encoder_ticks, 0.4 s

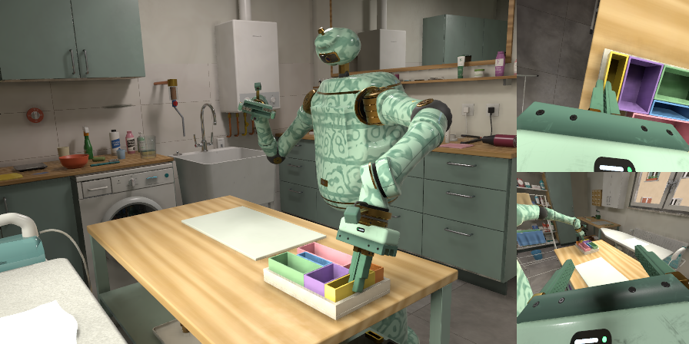R joints 31 34 -5 142 -111 71 -46, 374 -86 350, 30 95 -7, 92 -27 30, 110. L joints 84 83 -100 58 -91 58 -24, 422 719 48, 32 11 -94, 34 -94 1, 2. Torso joints 339. Base. Camera 796 1390 425, -27 -94 -19, -96 28 -5
2404,2438,1991,3662,787,2852,1521,110,2999,2994,910,2709,1018,2713,1770,2,339,0,0,2048

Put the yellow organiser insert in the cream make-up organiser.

2405,2438,1989,3662,786,2852,1521,110,2995,2990,909,2705,1023,2708,1769,15,339,0,0,2048
